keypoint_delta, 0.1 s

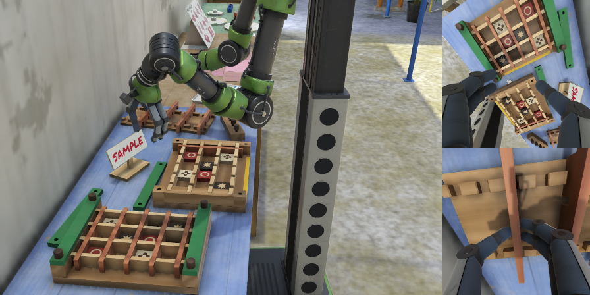R -311 862 1987, 0 100 0, 97 0 -25, 11, tips 0 -15 145, 12 14 146, -12 13 147. L -193 564 1152, -3 100 -2, -79 -1 62, 59, tips 0 39 146, 12 -38 147, -12 -38 147. Base. Camera 914, 0 47 88, 100 -1 0

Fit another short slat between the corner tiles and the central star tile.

R500500500504500499495500501t500502500i500496500m500498500 L500500500497500503504500497t500500500i500499500m500499500 B500500500
